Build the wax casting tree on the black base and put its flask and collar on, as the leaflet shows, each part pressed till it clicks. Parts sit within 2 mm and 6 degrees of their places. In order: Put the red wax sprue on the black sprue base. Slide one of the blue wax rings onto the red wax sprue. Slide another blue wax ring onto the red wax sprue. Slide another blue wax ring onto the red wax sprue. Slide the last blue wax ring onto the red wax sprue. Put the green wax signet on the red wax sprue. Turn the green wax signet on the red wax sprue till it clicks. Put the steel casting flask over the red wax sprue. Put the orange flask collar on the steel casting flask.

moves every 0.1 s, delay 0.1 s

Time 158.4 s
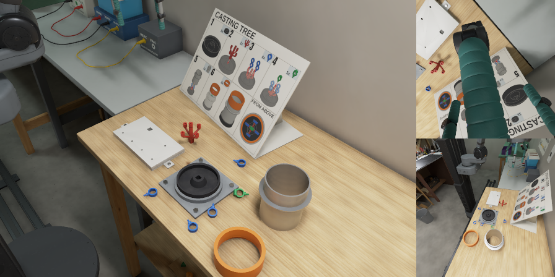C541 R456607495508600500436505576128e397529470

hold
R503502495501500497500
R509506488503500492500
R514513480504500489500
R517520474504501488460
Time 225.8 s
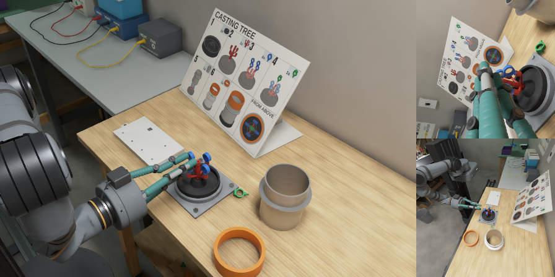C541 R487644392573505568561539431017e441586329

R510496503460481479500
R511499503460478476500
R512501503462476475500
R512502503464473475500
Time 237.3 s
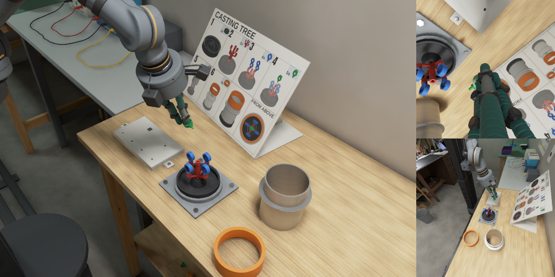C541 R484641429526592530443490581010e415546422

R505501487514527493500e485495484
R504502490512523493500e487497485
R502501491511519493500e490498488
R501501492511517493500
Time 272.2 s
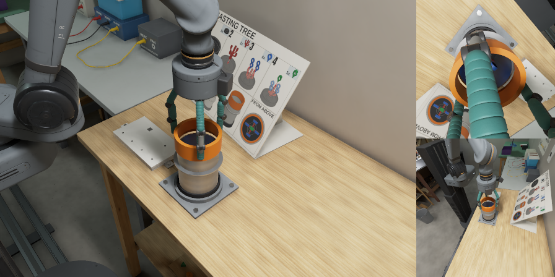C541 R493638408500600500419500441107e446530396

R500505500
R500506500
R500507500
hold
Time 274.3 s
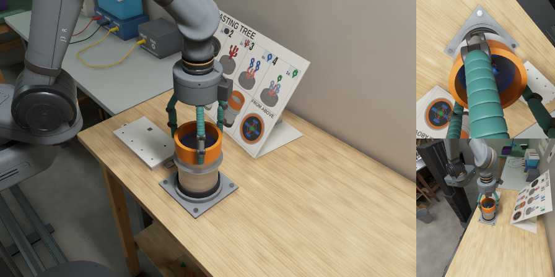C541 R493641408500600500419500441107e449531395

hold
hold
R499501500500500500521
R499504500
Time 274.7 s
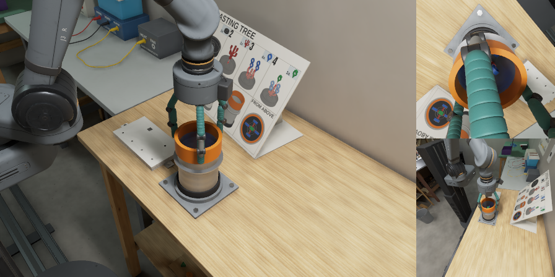C541 R493641408500600500419500441107e448531395

R499502500
hold
hold
hold
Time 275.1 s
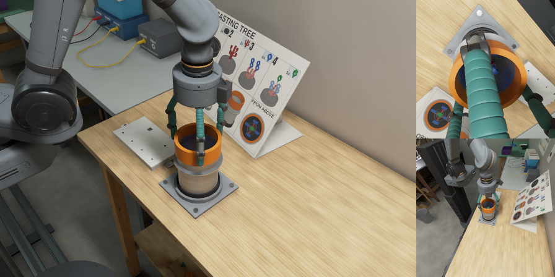C541 R493642408501600500419500441110e449532396

hold
hold
hold
hold
R500493500
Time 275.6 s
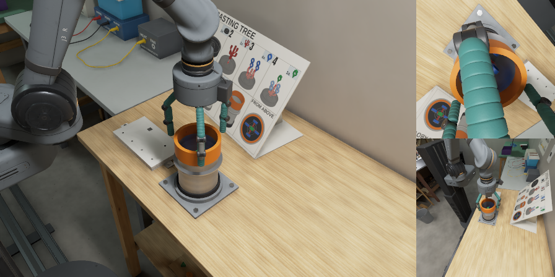C541 R493642408500600500419500441128e449531396

R500485500
R500481500
R500479500
R500474500
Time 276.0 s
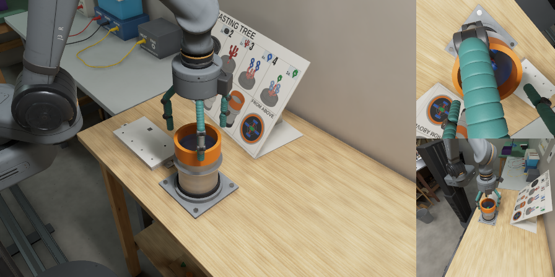C541 R493637408501600500419500441128e446530395

R501468500
R501466500
R500469500
R500481501
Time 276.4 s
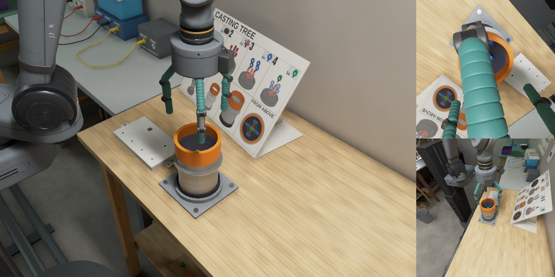C541 R493624408501600500419501441128e440528393

hold
hold
hold
hold
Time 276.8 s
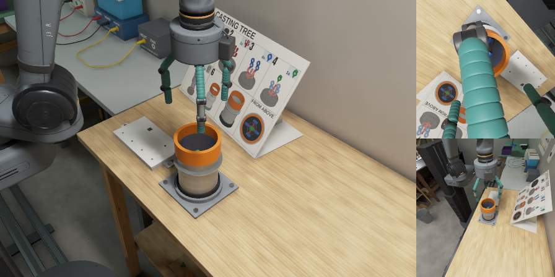C541 R493619408501600500419500441128e439528393

hold
R500500500
hold
hold
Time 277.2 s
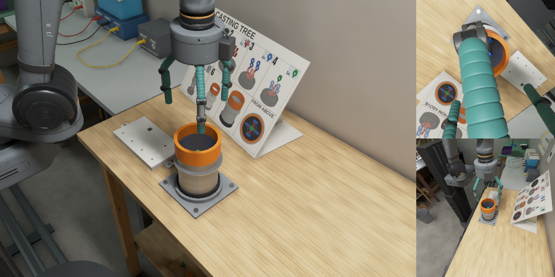C541 R493619408500600500419500441128e439528393

hold
hold
hold
hold
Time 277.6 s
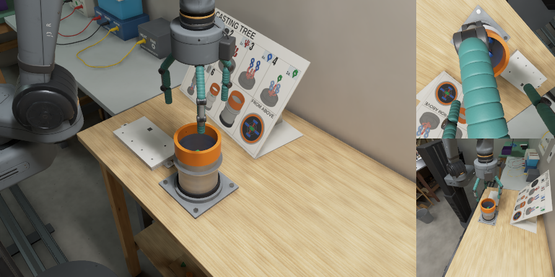C541 R493619408500600500419500441128e439528393

done
